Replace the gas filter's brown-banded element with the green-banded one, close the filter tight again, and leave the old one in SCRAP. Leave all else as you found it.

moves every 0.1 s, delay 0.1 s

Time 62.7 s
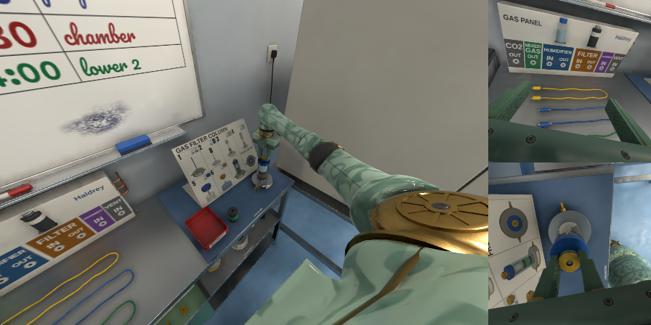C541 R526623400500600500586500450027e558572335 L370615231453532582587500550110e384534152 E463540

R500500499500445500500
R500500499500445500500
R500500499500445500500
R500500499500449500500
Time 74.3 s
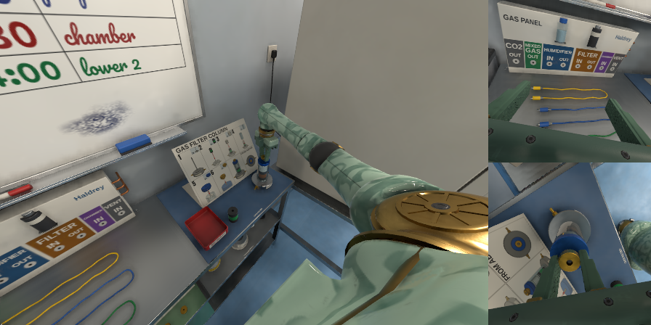C541 R526623400500600500559500419028e558572335 L370615231453532582587500550110e384534152 E463540

R501499500500445500500
R501499500500445500500
R500499500500445500500
R500499499501445500500
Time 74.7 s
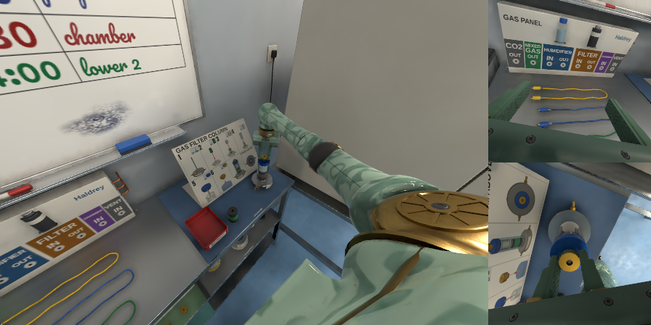C541 R526623400500600499599500489028e558572335 L370615231453532582587500550110e384534152 E463540

R500499500501445500500
R501500500500449500500
R500500499499468500500
hold
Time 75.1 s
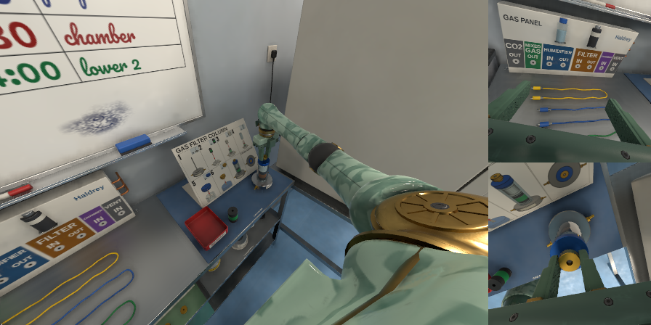C541 R526623400500600500576500565028e558572335 L370615231453532582587500550110e384534152 E463540

R500499500500498500500
hold
hold
hold
R500497500
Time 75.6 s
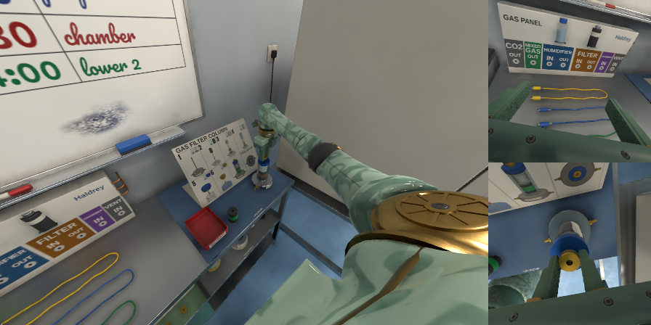C541 R526623400500600500569500572028e557572335 L370615231453532582587500550110e384534152 E463540

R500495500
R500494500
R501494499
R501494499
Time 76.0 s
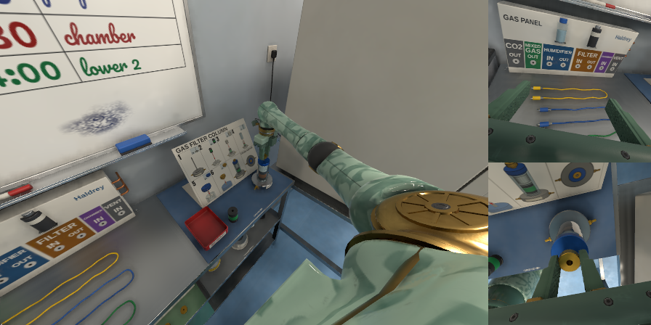C541 R526621400500600500569500572028e557572336 L370615231453532582587500550110e384534152 E463540

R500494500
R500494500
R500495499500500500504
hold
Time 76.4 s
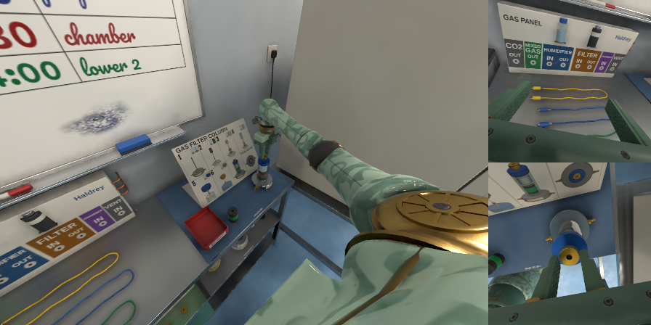C541 R526619400500600500569500572029e558571336 L370615231453532582587500550110e384534152 E463540

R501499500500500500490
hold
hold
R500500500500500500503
